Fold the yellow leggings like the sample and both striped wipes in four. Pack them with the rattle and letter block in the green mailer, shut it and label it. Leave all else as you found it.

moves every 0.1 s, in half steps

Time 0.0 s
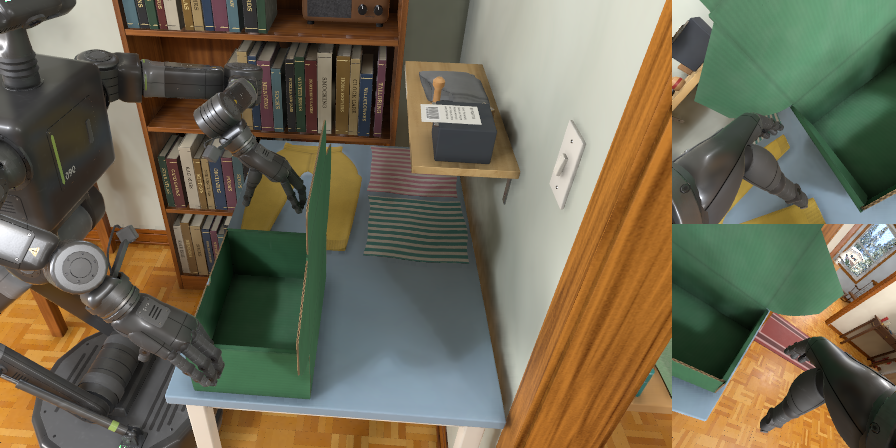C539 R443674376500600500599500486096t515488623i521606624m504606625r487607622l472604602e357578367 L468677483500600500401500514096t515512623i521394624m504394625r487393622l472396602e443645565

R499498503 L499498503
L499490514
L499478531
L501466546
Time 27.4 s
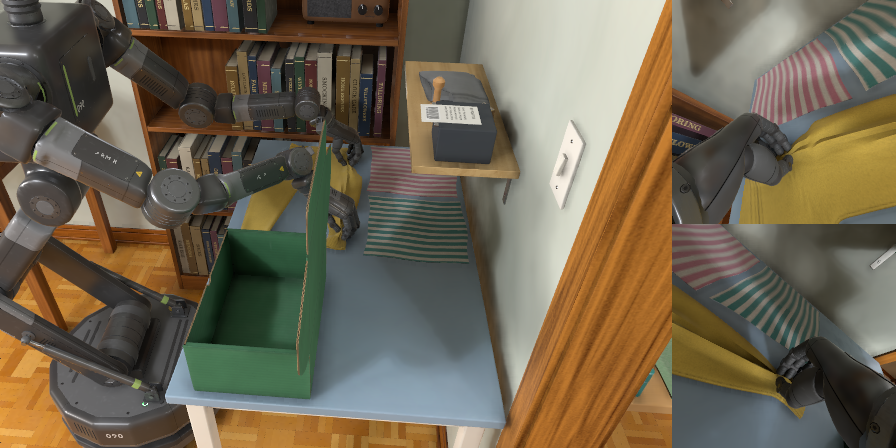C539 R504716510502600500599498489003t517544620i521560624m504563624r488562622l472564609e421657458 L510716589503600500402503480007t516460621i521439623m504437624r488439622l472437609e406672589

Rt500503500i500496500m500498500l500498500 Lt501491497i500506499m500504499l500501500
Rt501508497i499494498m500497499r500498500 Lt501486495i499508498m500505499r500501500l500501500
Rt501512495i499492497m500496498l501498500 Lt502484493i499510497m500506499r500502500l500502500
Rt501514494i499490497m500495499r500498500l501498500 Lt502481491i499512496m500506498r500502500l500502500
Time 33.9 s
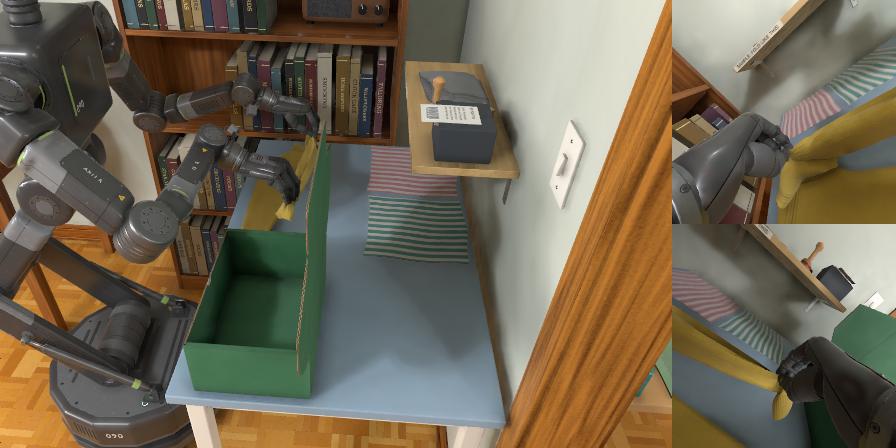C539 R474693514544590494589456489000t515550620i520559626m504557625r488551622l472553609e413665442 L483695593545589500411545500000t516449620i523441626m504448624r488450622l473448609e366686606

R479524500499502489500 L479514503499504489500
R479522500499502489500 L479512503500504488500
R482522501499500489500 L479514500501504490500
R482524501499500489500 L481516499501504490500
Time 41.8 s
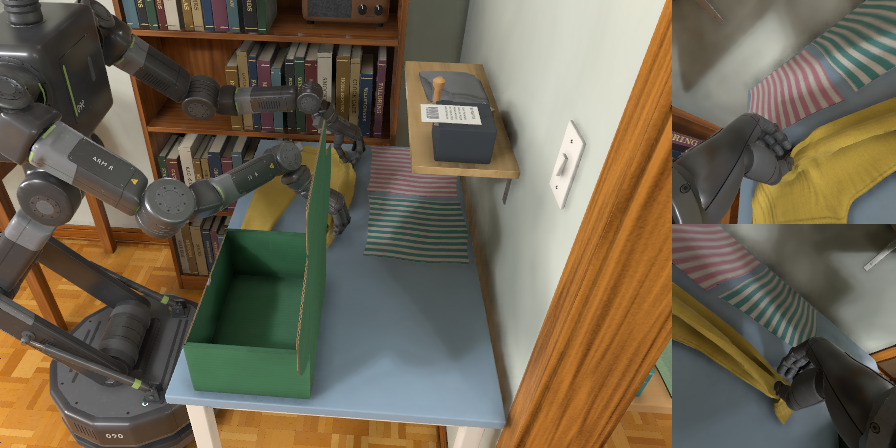C539 R498713511503600500599497489020t515532624i521566625m504567625r488566622l472567610e419659454 L511713589503600499400503493017t515468624i521434625m504437625r487434622l472432610e407668594

Rt500492501m500503501l501505500 Lt500509501i500496500m501494501l501496499
Rt500499500i500501500 Lt500501500
Ri501500500m500499500 Li500501500
Rt500501500
hold
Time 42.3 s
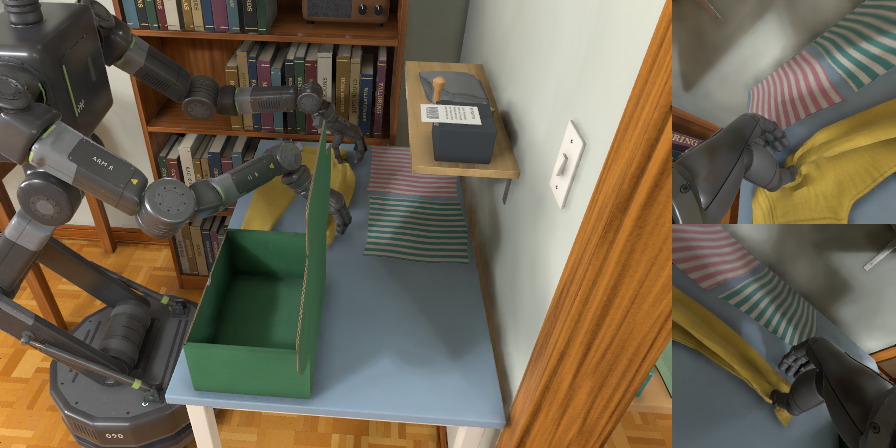C539 R498713511503600500599497489030t515524624i521570625m504569625r488570622l473572610e419659454 L511713589503600499400503493030t515476624i521431625m504431626r488430621l473429609e407668594

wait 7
R497496499 L496496498
L495494499
hold
R497498499
hold
hold
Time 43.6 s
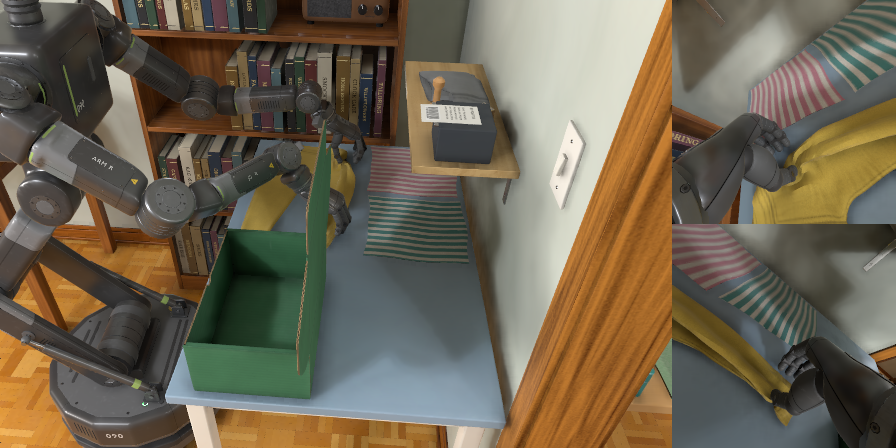C539 R498713511503600500599497489030t515524624i521570625m504569625r488570622l473572610e419659454 L511713589503600499400503493030t515476624i521431625m504431626r488430621l473429609e407669595

R498490497t500501500r500496500l500496500 L500490493502504499500t500499500m500501500r500504500l500504500
R498482497t501509498i499496499m500498499r500494500l500494500 L499482487502506499500t501491498i500504499m500503499r500505500l500505500
R499478494t500502500i500498500m500498500r500498500l500499500 L500478484500508500500t500498500i500501500m500502500r500501500l500501500
R499478494t500505499i500497500r500497500l500497500e508488493 L499478482500508500500t500494499i500502500m500502499r500503500l500503500
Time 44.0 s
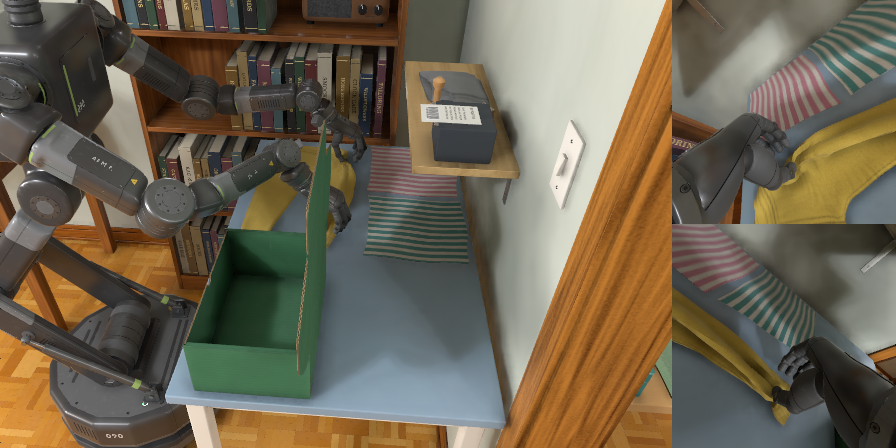C539 R498711510503600500599497489023t516529623i521567625m504568625r488565622l473568610e420659453 L511711587503600500400503496023t516471623i521433625m505433625r488434621l473432609e407668595

R499478494t501513496i500493498m500496499e509486492 L502476483500508500500t501486497i500507499m500504499
R500478496t500501500i500499500m500499500r500499500l500499500 L501476481500508500500t500501500i500500501m499500500r499500500l500500501
R498480497t499494502i500502501r500503500l500503500 L499478482500508500500t499506502i500499501r500497500l500497500
R500478496 L497480483500508500500m500498501
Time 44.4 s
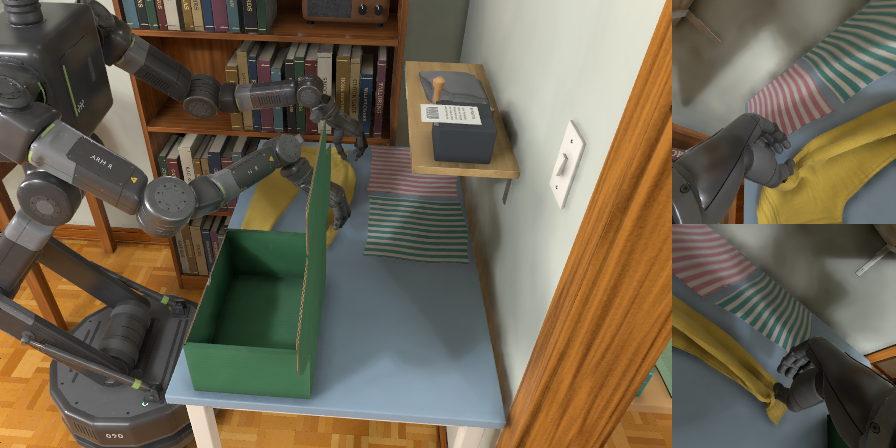C539 R498707510503600500599497489019t515532623i521565625m504566625r488565622l472567610e421657451 L511707584503600500400503502020t515469623i521434626m504434625r487434621l473432609e408667594

R499478494 L500478484500508500500t500504501i500499500
R499480494 L501478486500508500500
R498486497 L500484488
hold
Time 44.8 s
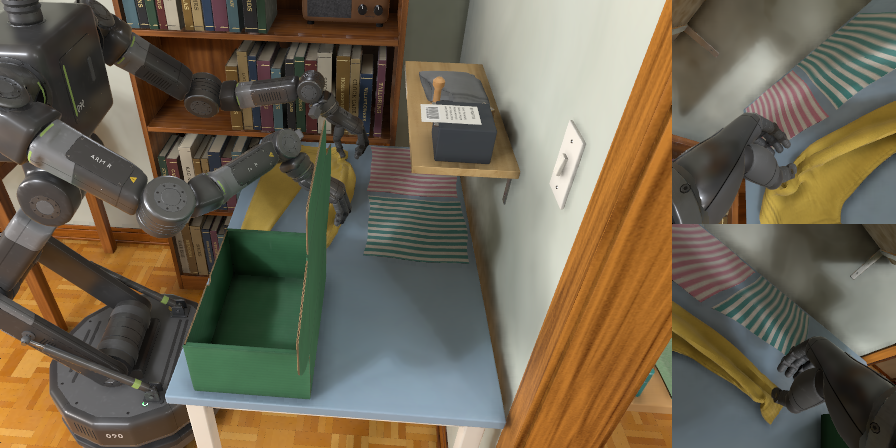C539 R499704509503600500599497489024t515527625i521567626m504566625r488567622l472569610e421656450 L512704582503600500400503507025t515473624i521433626m504433625r488433621l472431609e409666594

hold
R497498499
hold
L494498497t500505500i500495500m500495500r500495500l500495500
L486502492500502500500t500511500i500490500m500490500r500489500l500490500
L480504489t500515500i500486500m500486500r500487500l500485500
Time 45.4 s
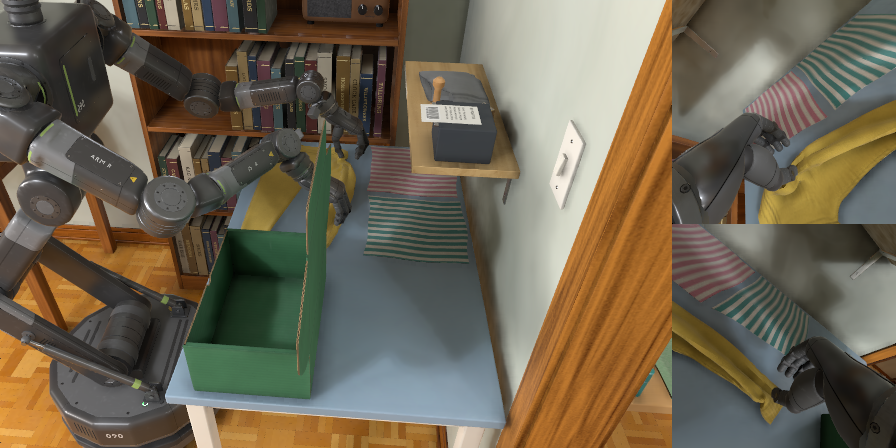C539 R498704509503600500599497489024t515527625i521567626m504566625r488567622l472569610e421656450 L511704581503600499400503507035t515478625i521428626m504428625r488428621l472426609e409667594

L477504488500502500500r500490500
L474506487500502500500l500495500
L476506486l500499500
L476506486500502500500
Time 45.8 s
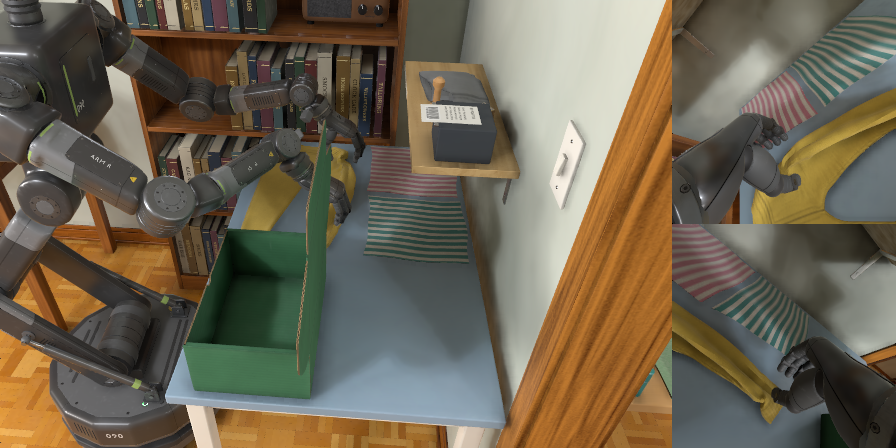C539 R498704509503600500599497489024t515527625i521567626m504566625r488567622l472569610e421656450 L506706578503600499400503509055t515488624i521418626m504418625r488418621l472415609e405671595

L479504487500502500500
L477506488500502500500
L479504487500502500500
L481508490
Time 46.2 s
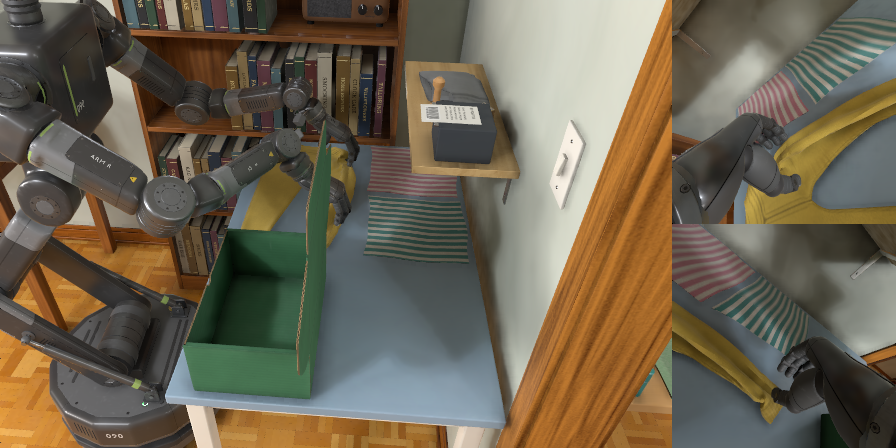C539 R498704509503600500599497489024t515527625i521567626m504566625r488567622l472569610e421656450 L502707576503600499401503510056t515489624i521418626m504418625r488418621l472415609e401673595

L490512494
L495518499
L496520498
L496520498
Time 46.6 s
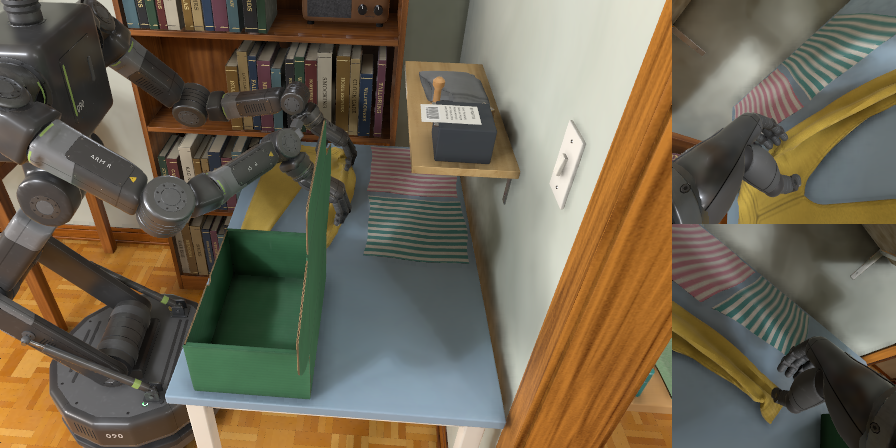C539 R498704509503600500599497489024t515527625i521567626m504566625r488567622l472569610e421656450 L501711575503600499401503510056t515489624i521418626m504418625r488418621l472415609e400675595

L496518498
L497514499
hold
L499500498
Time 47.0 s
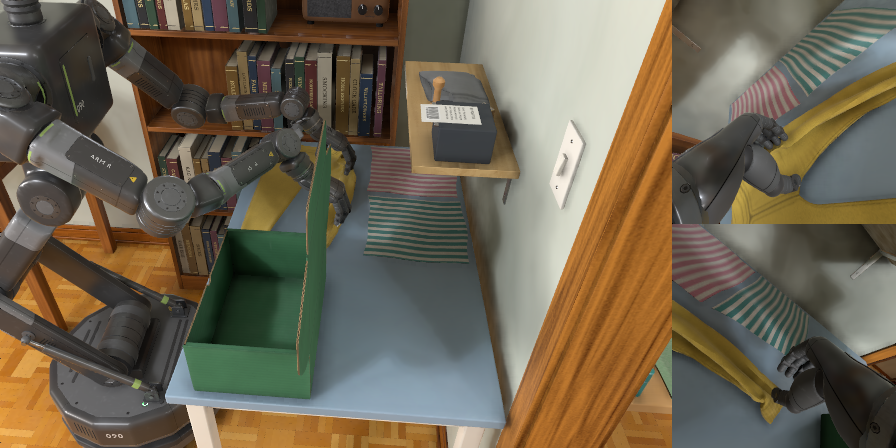C539 R498704509503600500599497489024t515527625i521567626m504566625r488567622l472569610e421656450 L501714575503600499401503510056t515489624i521418626m504418625r488418621l472415609e399675595

hold
hold
L497500499
L497504499
L497506499
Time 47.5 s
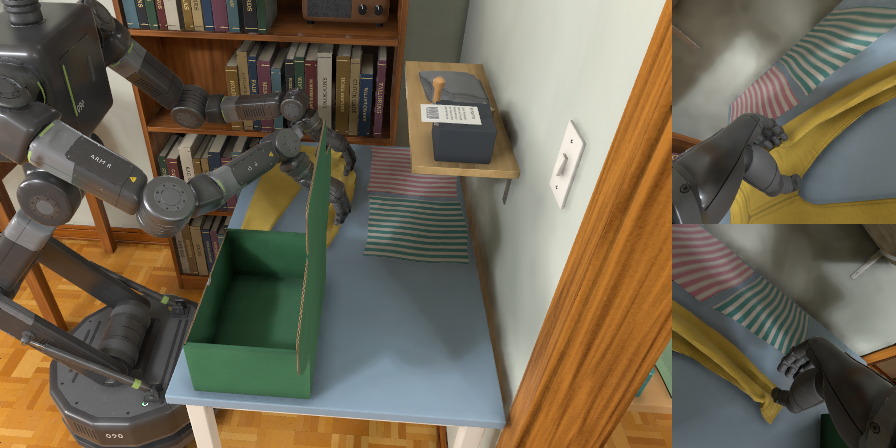C539 R498704509503600500599497489024t515527625i521567626m504566625r488567622l472569610e421656450 L501714575503600499401503510056t515489624i521418626m504418625r488418621l472415609e399675594

L499506498
L499504498
hold
hold
L496500500t500498500i500501500m500501500r500501500l500501500
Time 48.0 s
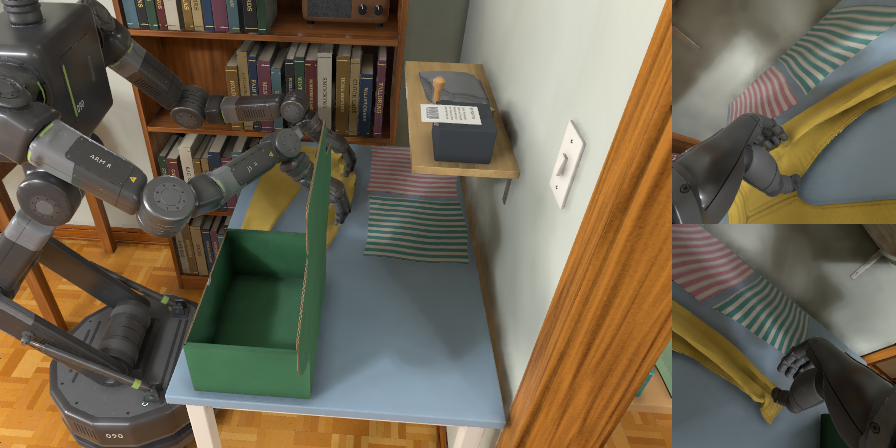C539 R498704509503600500599497489024t515527625i521567626m504566625r488567622l472569610e421656450 L501715575503600499401504510056t515489624i521418626m504418625r488418621l472415609e399676594

L494500501t500493500i500503500m500502500r500506500l500506500
L491500500t501479497i500511499m500506499
Lt503465491i500519497m500510498r500505500l500505500
L493498500t504460485i499524494m500514497r500505500l500505500
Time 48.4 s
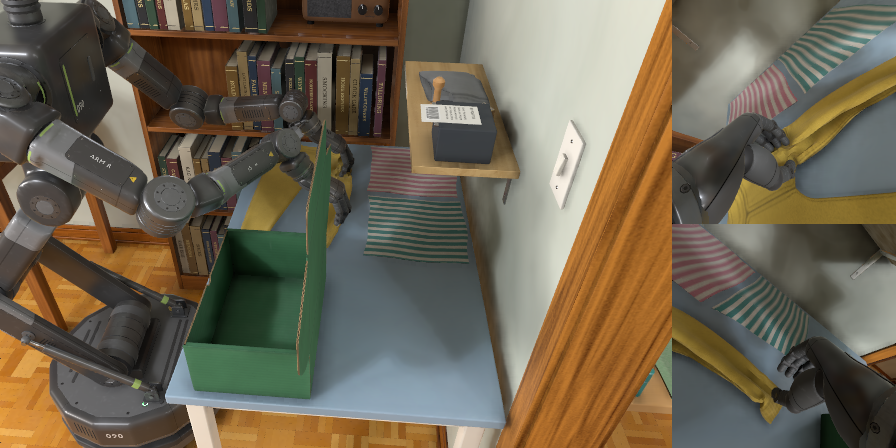C539 R498704509503600500599497489024t515527625i521567626m504566625r488567622l472569610e421656450 L500716575503600499401503510017t517461620i521433624m504426624r488424622l472422609e398676595

L494498501t502477491i499516496m500512498r500508500l500508500
L493496500t500496500i500507499m500508500r500510500l500510500
L493496500t500504503i500505500
L493496500t499508504i500502500m500500501r500503500l500503500
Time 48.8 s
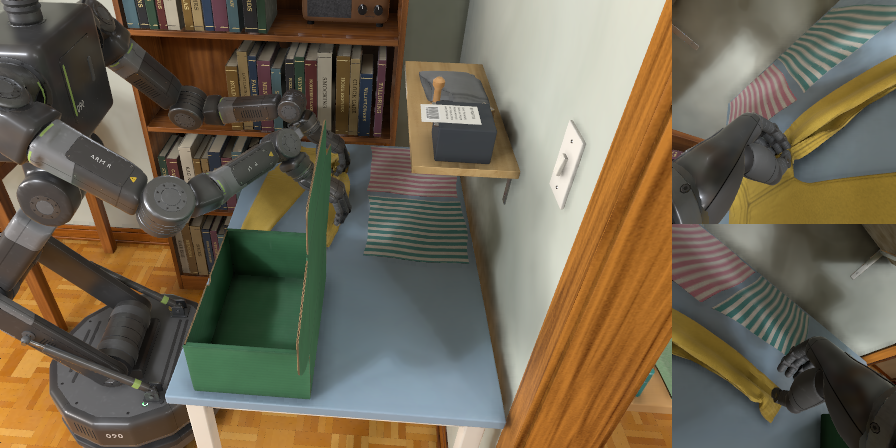C539 R498704509503600500599497489024t515527625i521567626m504566625r488567622l472569610e421656450 L499716575503600499401503510002t517454618i520439623m504436623r488434622l472432609e397677595

L494498501t498515505i500496501m500497501r500499500l500499500
L494498501t498519506i501492502m500496502r500497500l500497500
L491498500t499514504i501495502m500499501r500499500l500499500
L491498500t499510503m500500501
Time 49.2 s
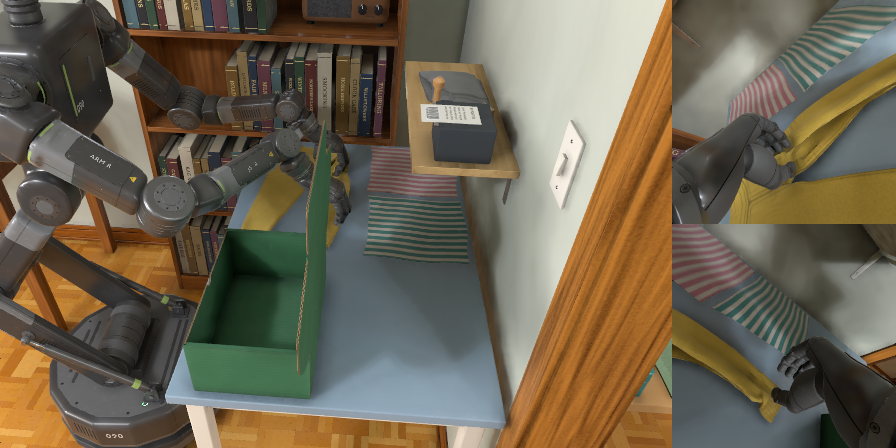C539 R498704509503600500599497489024t515527625i521567626m504566625r488567622l472569610e421656450 L498715576503600499401503510023t515471624i521433625m504433625r488432622l472430609e396677596

L491500500t500502501m500502500r500503500l500503500
L493500500t500496500i500502500m500501500r500505500l500505500
L493500500t502483496i499508498m500504499r500505500l500505500
L493500500t503471488i499515495m500507497r500504500
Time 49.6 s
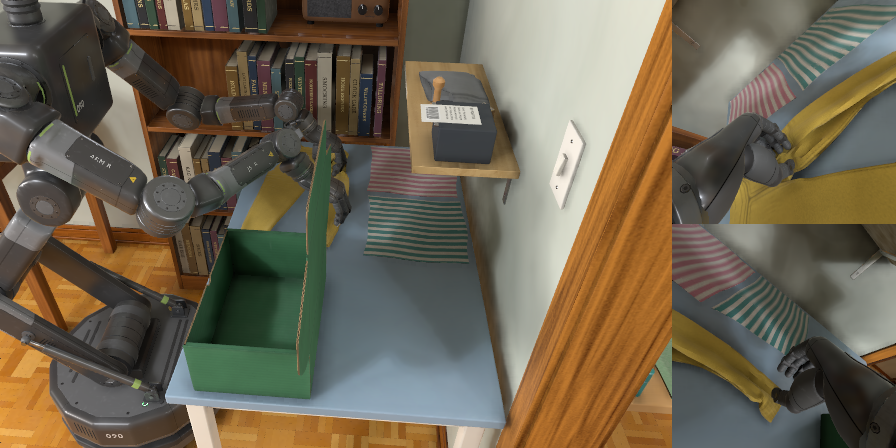C539 R498704509503600500599497489024t515527625i521567626m504566625r488567622l472569610e421656450 L496715576503600499401503510010t516462622i521439624m504436625r488437622l472435609e395678596

L494500501t505464481i499520492m500511496r500503500l500503500
L494496501t504473485i499516494m500509497r500503500
L493496500t503481489m500507498l500502500
Lt503482490m500507498r500503500l501503500
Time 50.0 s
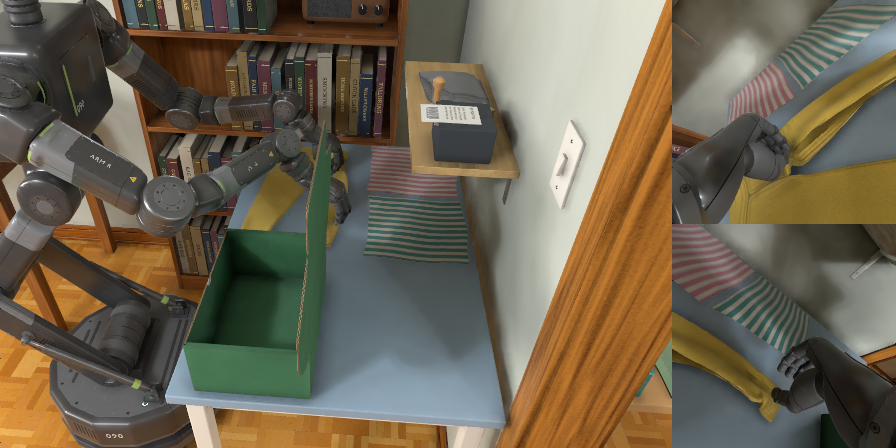C539 R498704509503600500599497489024t515527625i521567626m504566625r488567622l472569610e421656450 L496715576503600499401503510000t516449618i519442624m504441623r488440622l472438609e394678597

Lt503485492i501514495r500503500l501504500
Lt502491496i501511496m501505499r500503500
Lt501497500i500508498m501503500r500503500l500503500
Lt501503503i499506499m500499502
Lt500506503i500504499r500502500l500502500
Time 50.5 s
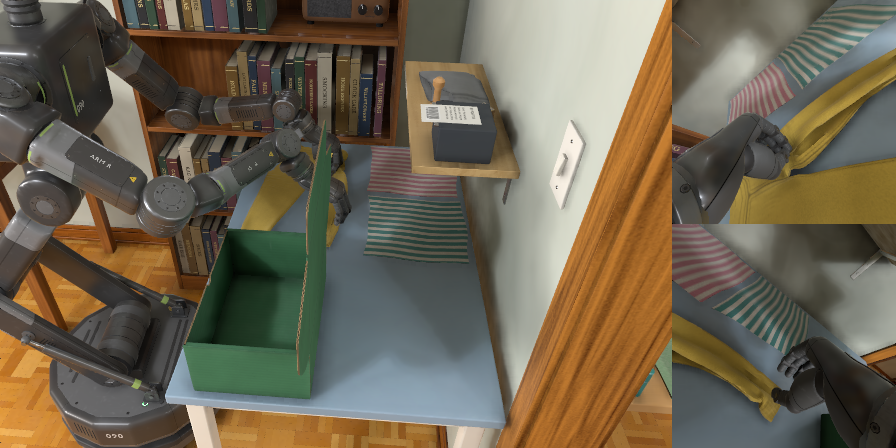C539 R498704509503600500599497489024t515527625i521567626m504566625r488567622l472569610e421656450 L495715576503600499401503510000t515448618i521442625m505445623r488444622l473442609e394678597

Lt500506503i500504499r500502500l500502500
Lt500507503i500503499m500499500l500501500
L497494499t500511503i500499500m500496500r500496500l499496500
L497490499t500516503i500493501m500492501r500491500l500493500
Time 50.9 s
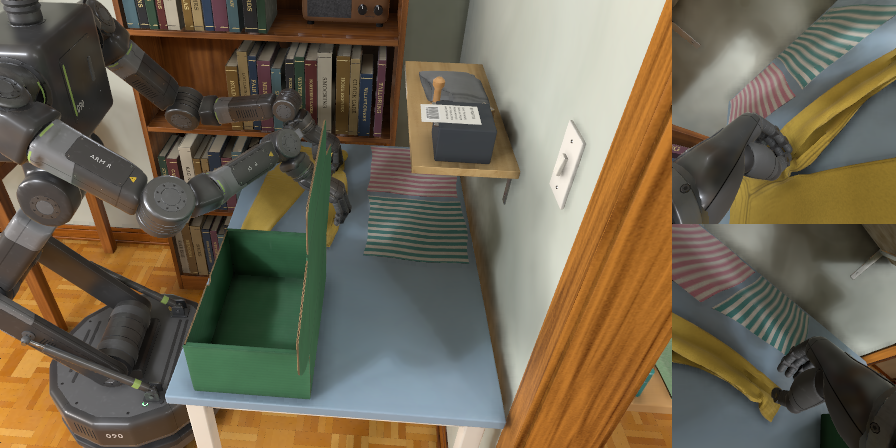C539 R498704509503600500599497489024t515527625i521567626m504566625r488567622l472569610e421656450 L495715576503600499401503510000t515454622i521443625m504443624r488446622l473444609e394678597

L497488499t500517502i500491501m500491501r500491499l500489500
L499490498r500491500
L500490500l500494500
L502486499
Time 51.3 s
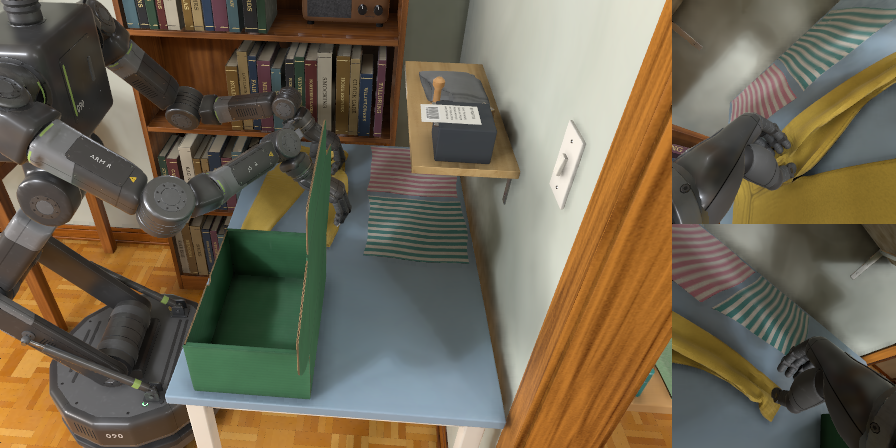C539 R498704509503600500599497489024t515527625i521567626m504566625r488567622l472569610e421656450 L495714576503600499401503510023t515472624i521434626m504434625r488434622l472432609e394678597

L505480497i500499500
L509474495
L512472493
L512474493
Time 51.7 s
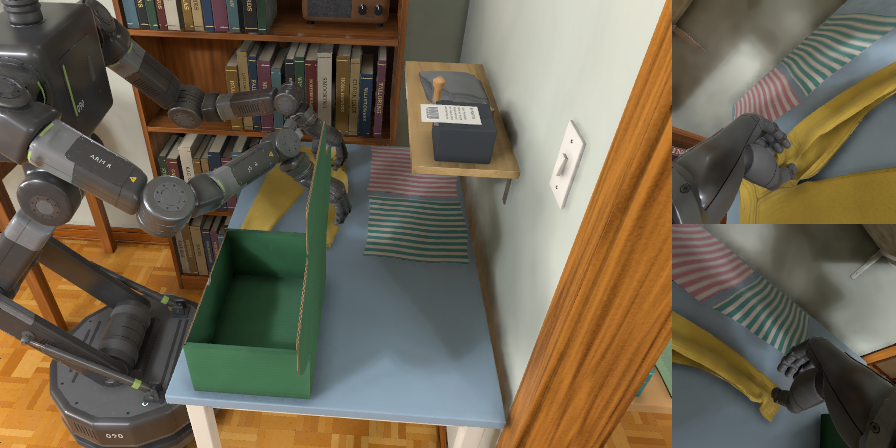C539 R498704509503600500599497489024t515527625i521567626m504566625r488567622l472569610e421656450 L497710576503600499401503510024t515473624i521434626m504434625r488433622l472431609e397676596

L510474494
L510472494
L510472494
L510476494
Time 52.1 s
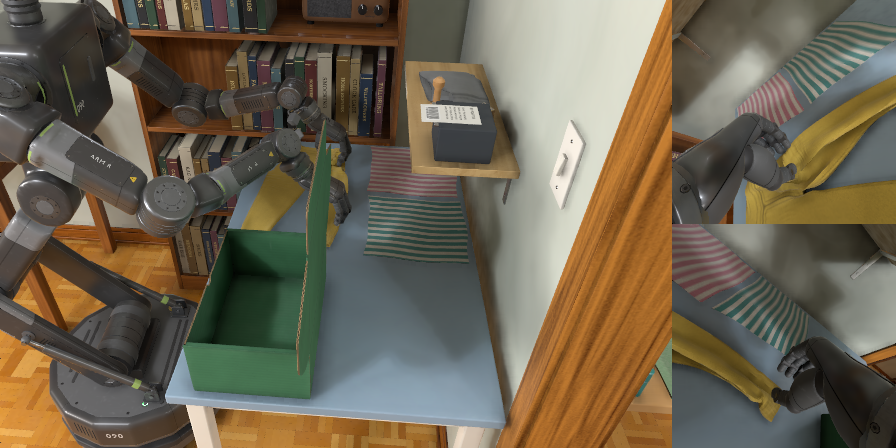C539 R498704509503600500599497489024t515527625i521567626m504566625r488567622l472569610e421656450 L499706575503600499401503510024t515473624i521434626m504434625r488433622l472431609e400674596

hold
hold
hold
R500500491500504500500l500499500 L509500500500494500500
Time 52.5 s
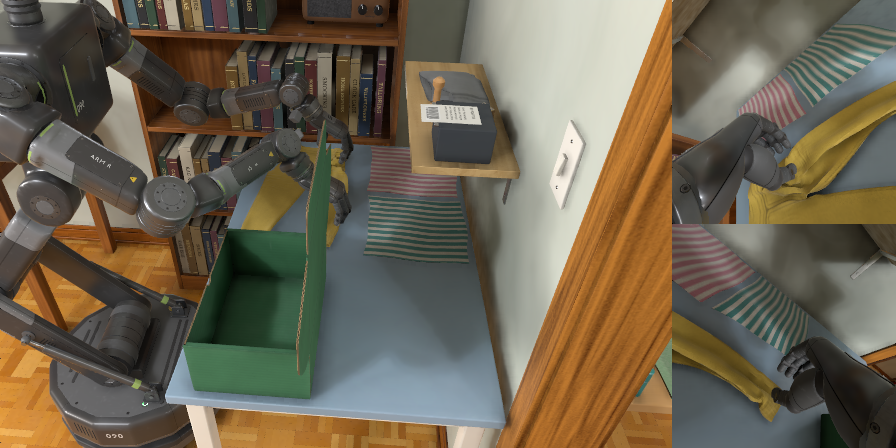C539 R498704509503600500599497489025t515527625i521567626m504566625r488567622l472569610e421656450 L501704574503600499401503510024t515473624i521434626m504434625r488433622l472431609e401674595

R501504486500508500500 L518504499500488500500
R502508480500510500500 L527506499500484500500
R501508481500510500500 L527508499500484500500
R501506481500510500500 L525506500502484499500
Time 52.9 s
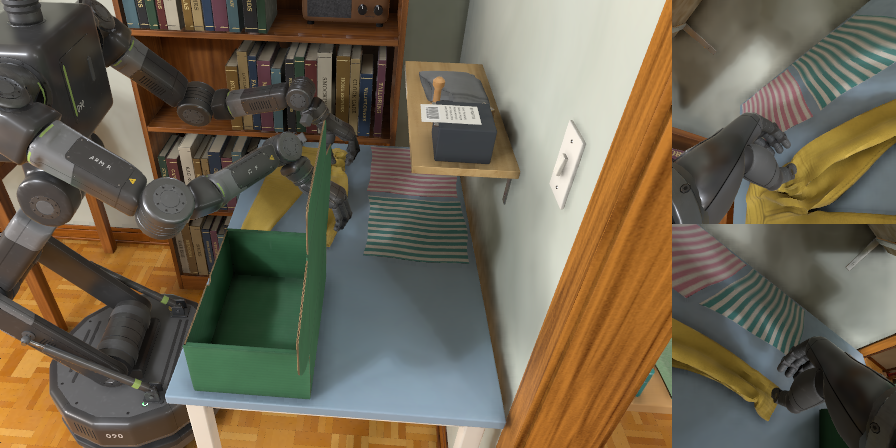C539 R499706506502600500598498482025t514527625i521567626m504566625r488567622l472569610e421656450 L506705574503600499400503500024t515473624i521434626m504434625r488433622l472431609e404672592

R501506481500510500500 L524506498502484499500
R502506480500510500500 L524506498500484500500
R502508483500510500500 L523506500500484500500e522482490
R500512488 L513510499e514488501
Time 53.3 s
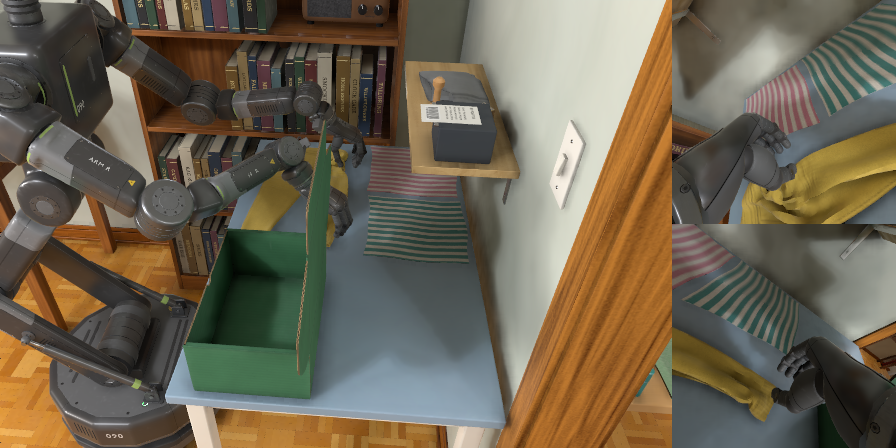C539 R500707502502600500597498476025t514527625i521567626m504566625r488567622l472569610e420657449 L511707574503600500401503489024t515473624i521434626m504434625r488433622l472431609e409669588

R500516496 L505514501501496497500e504494507
R497518499 L498518501e499500503
R498518501 L497518499
R497520499 L496520498
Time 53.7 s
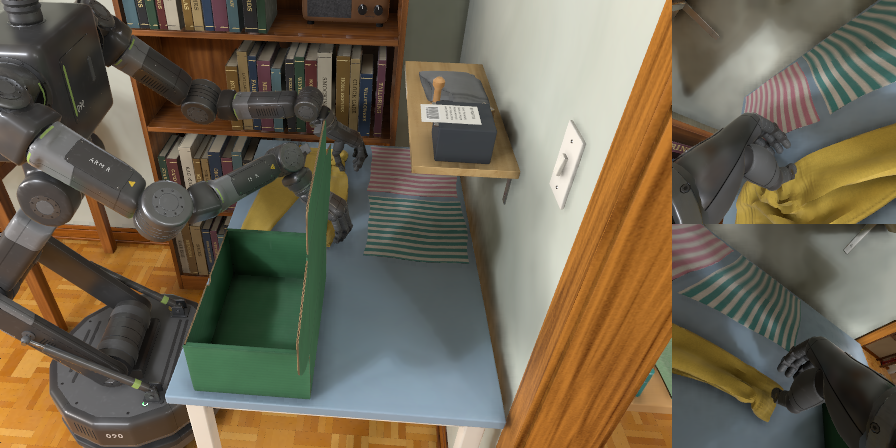C539 R500711502502600500597498476025t514527625i521567626m504566625r488567622l472569610e420658450 L511711574503600500401503488024t515473624i521434626m504434625r488433622l472431609e409669589

R497518499 L498518497500500500500
R497510499 L499510498
hold
hold
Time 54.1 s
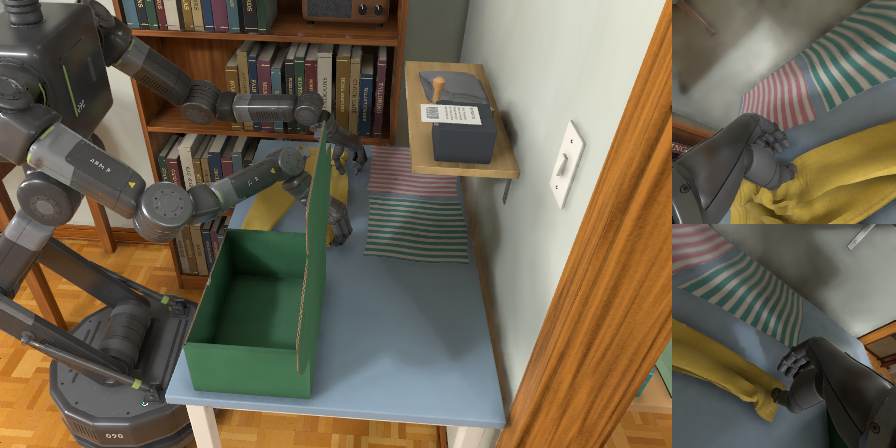C539 R500714502502600500597498476025t514527625i521567626m504566625r488567622l472569610e419659451 L511713574503600500401503488024t515473624i521434626m504434625r488433622l472431609e409669588

R500500500501500502500 L498500501499500503500
R502502499500500504500 L498504501500500504500
R503504498500500504500 L500504500499500505500
R503504498500500504500 L499504498499500505500
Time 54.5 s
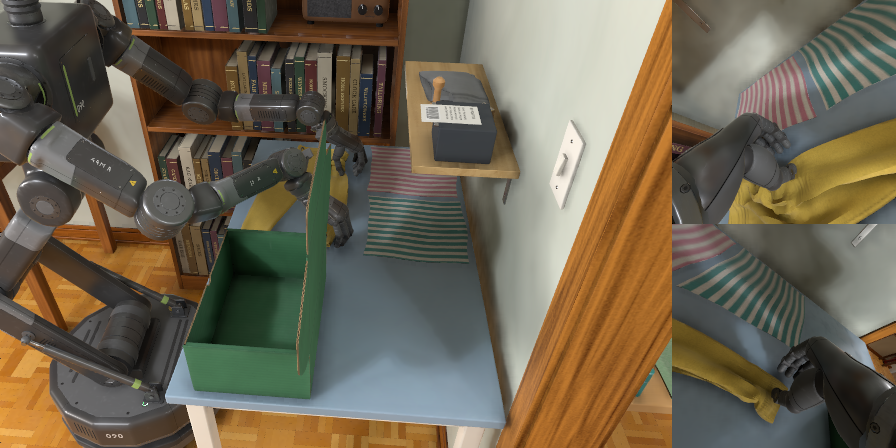C539 R500715502500600500597500476025t514527625i521567626m504566625r488567622l472569610e419659452 L512714574500600499401500488024t515473624i521434626m504434625r488433622l472431609e410668588

R503504498503500505500 L499504498499500505500
R502504499503500505500 L497504499500500504500
hold
L497500499501500502500
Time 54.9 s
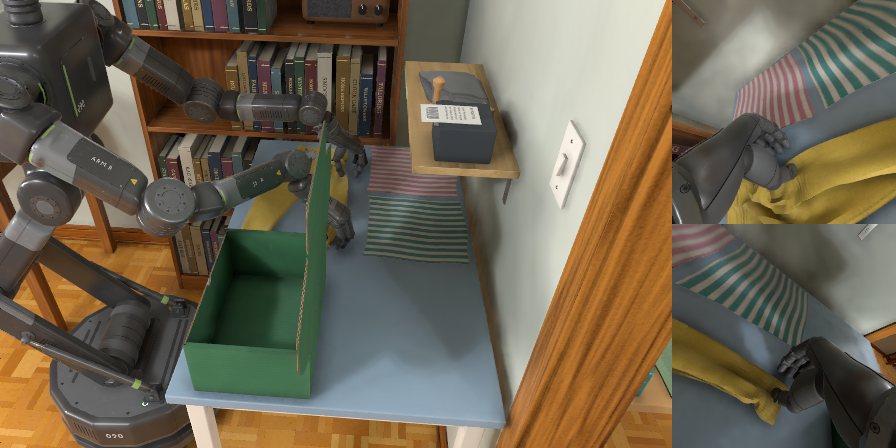C539 R501716502497600501597504476025t514527625i521567626m504566625r488567622l472569610e420658453 L511715574498600499401498488024t515473624i521434626m504434625r488433622l472431609e411667587

Rt501501500
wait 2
R499500498 L500498500
L500500500
Rt500500499
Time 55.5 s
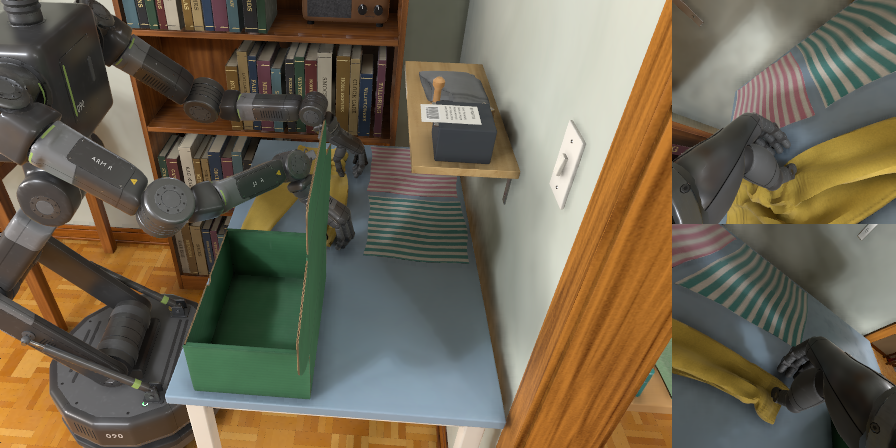C539 R501716502497600501597503476024t515527625i521567626m504566625r488567622l472569610e420658453 L512716574497600499401497488024t515473624i521434625m504434625r488433622l472431609e411667587

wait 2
Lt500500501
R497500499
Rt500500501i499500500
R497502499 L497500499
L497502499
Ri501500500
Ri501500500
hold
